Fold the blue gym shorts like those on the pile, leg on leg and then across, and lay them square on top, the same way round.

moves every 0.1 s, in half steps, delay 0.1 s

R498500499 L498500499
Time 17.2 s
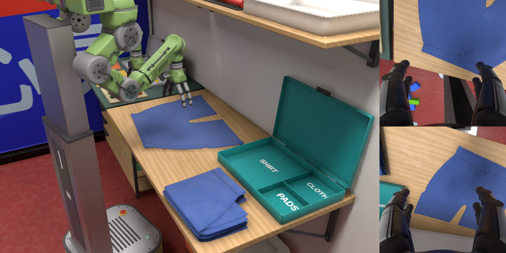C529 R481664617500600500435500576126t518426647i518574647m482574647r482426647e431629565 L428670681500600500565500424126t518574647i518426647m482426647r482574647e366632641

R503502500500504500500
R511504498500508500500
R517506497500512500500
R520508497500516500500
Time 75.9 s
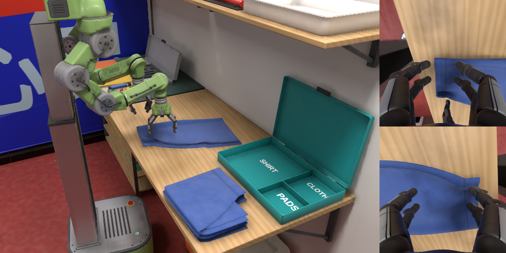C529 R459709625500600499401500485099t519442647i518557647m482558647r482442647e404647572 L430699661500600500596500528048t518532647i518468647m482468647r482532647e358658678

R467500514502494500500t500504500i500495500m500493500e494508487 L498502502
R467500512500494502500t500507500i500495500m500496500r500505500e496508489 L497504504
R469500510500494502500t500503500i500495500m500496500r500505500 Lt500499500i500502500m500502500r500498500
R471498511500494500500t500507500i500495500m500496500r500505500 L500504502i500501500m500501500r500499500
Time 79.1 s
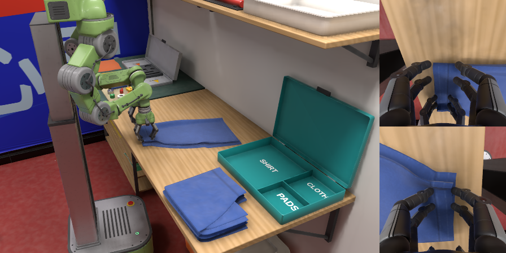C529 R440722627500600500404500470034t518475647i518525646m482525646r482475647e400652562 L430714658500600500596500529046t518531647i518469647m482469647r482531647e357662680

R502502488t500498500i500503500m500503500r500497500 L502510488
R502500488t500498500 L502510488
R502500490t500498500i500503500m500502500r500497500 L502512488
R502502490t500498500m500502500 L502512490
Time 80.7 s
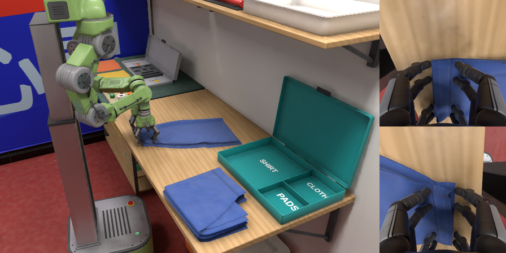C529 R441724623501600500404501471045t519470646i518531646m482531646r482469646e397653560 L431724654501600500596499529045t518531646i518469647m482469647r482530646e358663681

hold
Rr500499501 Lr500501501
hold
Rt500501500i500498500m500498500r500502501 Lt500498501i500502500m500503500r500499501
R500508500t500511497i500483496m500483496r500516496 L500508502t500489498i500516496m500516496r500485497
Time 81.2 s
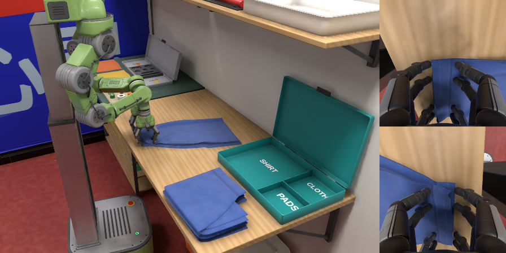C529 R441724623501600500404501471045t519470646i518531646m482531646r482469646e397653559 L431724654502600500596498529045t518531646i518469647m482469647r482530646e358663681

R502508500t500524492i500466487m500466487r500533488 L502508502t500477493i500532488m500533488r500468489
R502508500t500534485i500454475m500454475r500547475 L502508502t500466485i500545476m500545476r500454476
R504504501t500529486i500463478m500463478r500539478 L502506502t500471486i500536480m500535480r500462479
R504502499t500517494i500478490m500476489r500526488 L502504502t500480492i500522490m500520491r500479490
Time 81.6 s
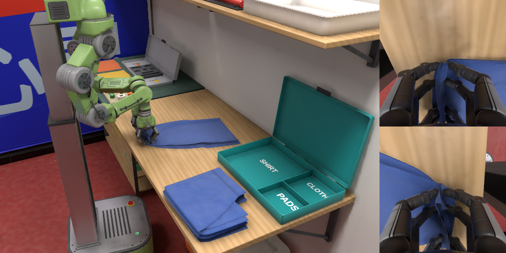C529 R442725623501600500404501471001t519489640i518506638m482508639r482490640e398654560 L432724654501600500596499529003t518514642i518494638m482492639r482508640e359664681

R504502499t500511497i500486495m500483494r500518494 L502504502t500488496i500510498m500513497r500486496
R504502501t500507499i500491498m500489497r500512497 L504504503t500493499i500504501m500507500r500493499
R506504501t500506499i500493498m500490497r500510497 L506504503t500492498i500507500m500509499r500491498
R508504502t500504499i500494499m500492498r500508498 L507504503t500490497i500510497m500512496r500489496
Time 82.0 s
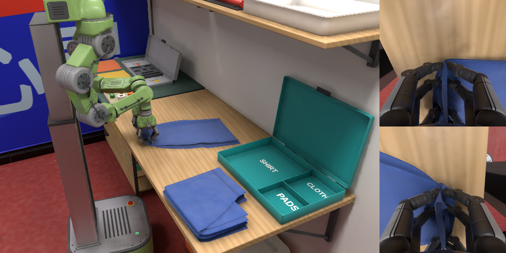C529 R442724623500600500404500471002t519489643i518507641m482509642r482491642e398654561 L432724654501600500596500529004t518513643i518493641m482491642r482508642e360664680

R508504502t500506498i500492498m500490497r500510497 L507504503t500488496i500514495m500515494r500486495
R508506502t500513495i500481492m500480491r500520491 L505506505t500483492i500521489m500522488r500479489
R508506502t500517492i500476487m500474486r500525487 L505506505t500480490i500525486m500526485r500475486
R508506500t500525485i500466477m500463476r500535476 L505506505t501473484i500535477m500536476r500466476
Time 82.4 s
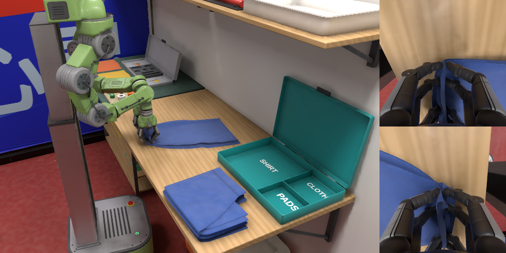C529 R444724623500600500404500471001t518490644i518508643m482510643r482492643e398654562 L433724655500600500596500529003t518512644i518492642m482490643r482507643e360664680

R508506500t500526483i500464474m500462474r500537474 L507506503t501472483i500536475m500538474r500465475
R508506502t500526484m500462474 L507506503t501472482r500465474
Rt500526484 L507506505i500536474r500464474
R504506499i500463474
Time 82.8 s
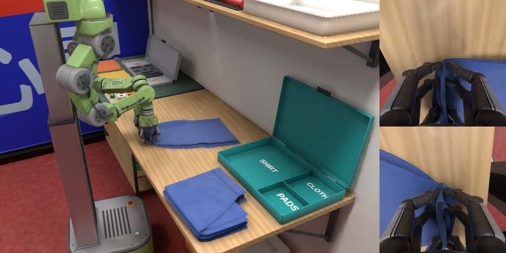C529 R445724624500600500404500471000t518491643i518508643m482509643r482492643e398654563 L434724655500600500596500529002t518511644i518493642m482491643r482507642e361664679

hold
hold
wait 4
R502500498 L502500502
R502492498500500498500 L502492502
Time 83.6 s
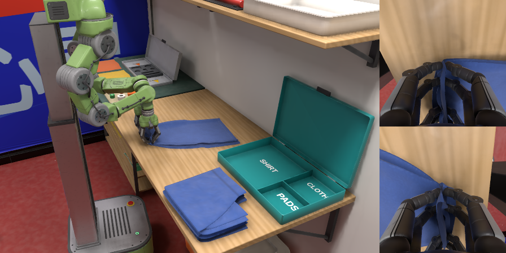C529 R445724624500600500404500471000t518492643i518508643m482509643r482492643e399654563 L434724655500600500596500529002t518511644i518493642m482491643r482507642e362664679

R504486501 L501486504500500498500
R502480500500500498500m500462473 L502480502501500496500
R502474500501500496500 L500474502503500496500
R500472500 L500472500503500496500
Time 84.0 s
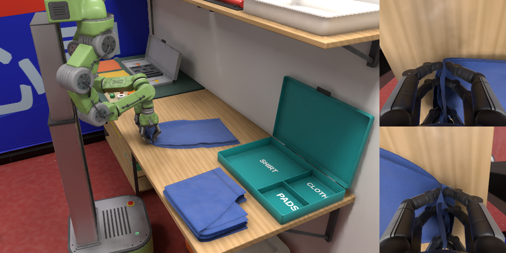C529 R445721624502600501404502471000t518491643i518507643m482509643r482492643e398653562 L435721655502600500596498529002t518511644i518493642m482491643r482507643e361664679

R500472500501500496500r500538473 L502472500501500496500
R502472498501500496500 L500472502501498496500
R502472500501500496500e497502495 L502472502501498496500e498494502
R500476500501500496500e499506496 L502476500503500496500
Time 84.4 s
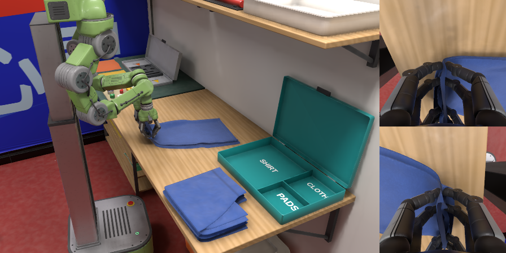C529 R446715624505600502404505471000t518491643i518507643m482509643r482492643e398652561 L435715656505600501595495530002t518511644i518493642m482491643r482507643e360663680

R500480500 L500480500
R500484500500500498500 L500484500500500498500
hold
Rt500527483
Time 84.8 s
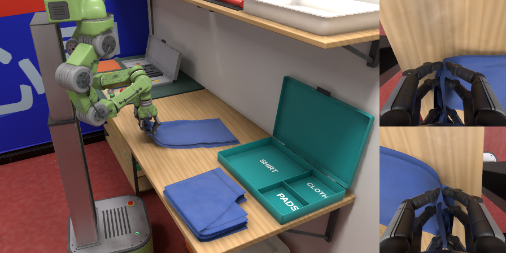C529 R446711624507600502405507471000t518491643i518507643m482509643r482492643e397652560 L436711656507600502595493529002t518511644i518493642m482491643r482507643e360662680

hold
hold
R498492498 L498492500
R498484498500500498500 L496484499500500498500
R496478499 L496478499
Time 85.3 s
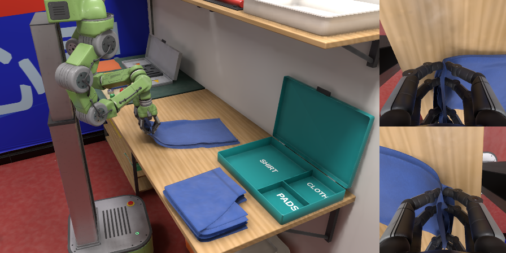C529 R446710624507600502405507471000t518491643i518507643m482509643r482492643e397652560 L436710655507600502595493530002t518511644i518493642m482491643r482507643e360662680

R496476499501500496500 L496476501503500496500
R496474499 L496474499
R496472497501500496500 L496472499501500496500
R496466499 L496468499501500496500
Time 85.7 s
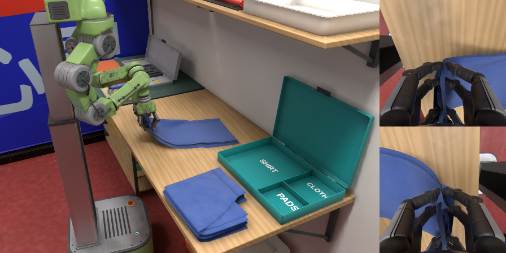C529 R445705624509600503405510471000t518491643i518507643m482509643r482492643e397650559 L435704655509600503595490529002t518511644i518493642m482491643r482507643e360661681

R496466499501500496500 L496464499
R498464500501500496500 L496464499501500496500
R498462498501500496500 L496462499501500496500e504498503
R496460499501500496500 L498460500503500496500
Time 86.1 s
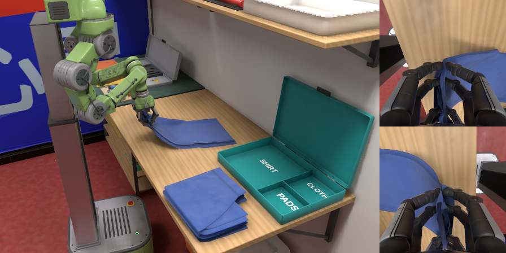C529 R445697624512599503405513471000t518491643i518507643m482509643r482492643e397648557 L434697655512599503595487529002t518511644i518493642m482491643r482507643e360659682

R496460499501500496500 L498460500503500496500
R498458500501500494500 L498458502503500494500
R498456500501500494500 L498458502501500494500
R500456500 L498458500501500496500
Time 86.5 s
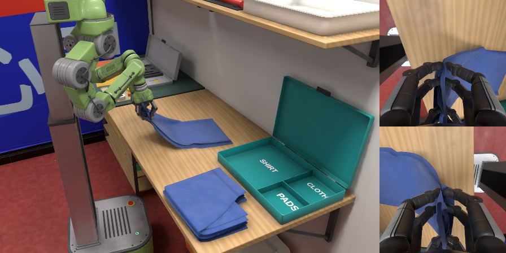C529 R445688624516599505406516471000t518491644i518507643m482509643r482491643e398645556 L434688655516599505594483529002t518511644i518493642m482491643r482507643e361657682

R500456498501500496500 L498458500501500496500
R500458500501500496500 L500456500503500496500
R500458500501500496500 L500458500503500496500
R502460500501500496500 L502460500501500496500
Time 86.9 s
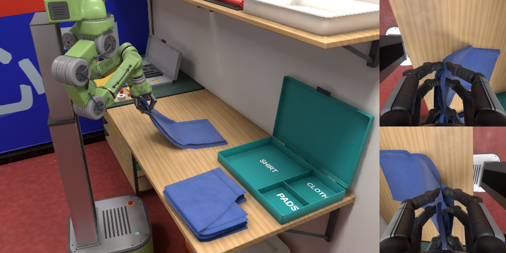C529 R445679624518598505406519471000t518491644i518507643m482509643r482491643e398643557 L434679655519598506594481529002t518511644i518493642m482491643r482507643e362652683

R502460500501500496500 L504462503501500496500
R504462501501500496500 L504464503501500496500
R504466501501500496500e509508514 L502464502503498496500
R504468501501500496500 L504466501503500496500
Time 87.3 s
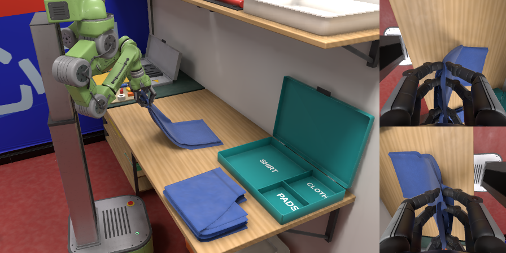C529 R445672624521598506407522471000t518491644i518507643m482509643r482491643e399642558 L435672655521598506593478529002t518511644i518493642m482491643r482507643e362649682

R504470501501500496500 L504470503501500496500
R504472501 L504474501501500496500
R504474501500500498500 L504474501
R502478500500500498500 L502478500500500498500
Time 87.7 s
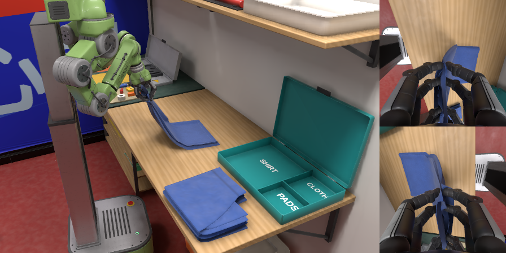C529 R446665624523597507407524472000t518491644i518507643m482509643r482491643e401641560 L436665656524597507593475528002t518511644i518493642m482491643r482507643e363644682

R502482500501500496500 L502482502500500498500
R502488500 L502488502
hold
hold
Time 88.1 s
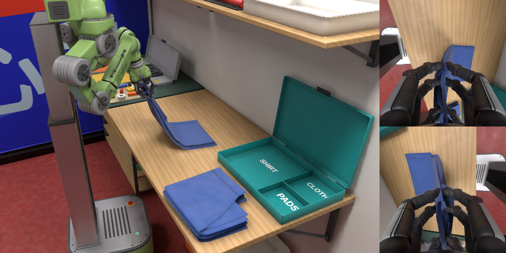C529 R447662625525597508408526472000t518491644i518507643m482509643r482491643e401640561 L437662656524597507592474528002t518511644i518493642m482491643r482507643e364642682

hold
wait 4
B503500501
B513499504
B527498508
